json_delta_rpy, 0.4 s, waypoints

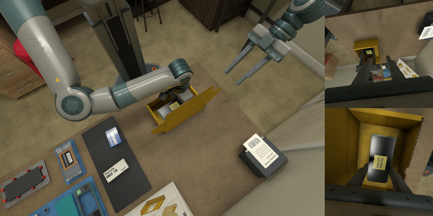R 524 35 27, 5 0 -100, -100 0 -5, 69. L 607 217 218, 0 -65 -76, 100 -1 0, 50. Base. Camera 737 -153 718, -33 15 -93, 55 84 -6

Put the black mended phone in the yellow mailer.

{"right": {"position": {"x": -0.3, "y": -0.8, "z": -5.0}, "grip": 0.64}, "left": {"position": {"x": 0.0, "y": 0.2, "z": 0.0}}, "base": {"forward": 0.1, "left": 0.0, "turn_left": 0.0}}
